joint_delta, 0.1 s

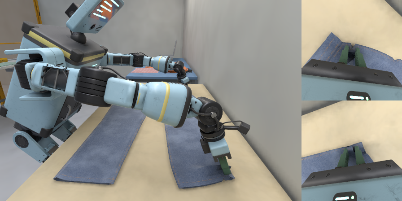R joints -57 147 66 49 100 -53 18, 743 -371 17, 38 -1 -93, -4 -100 0, 20. L joints 113 43 -90 54 -105 64 -143, 712 460 17, 36 14 -92, 37 -93 0, 20. Torso joints 354. Base. Camera 550 -833 405, -9 94 -34, 100 9 -1

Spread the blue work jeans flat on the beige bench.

R494506502491505499491493 L496495499495499494501493 B500500500
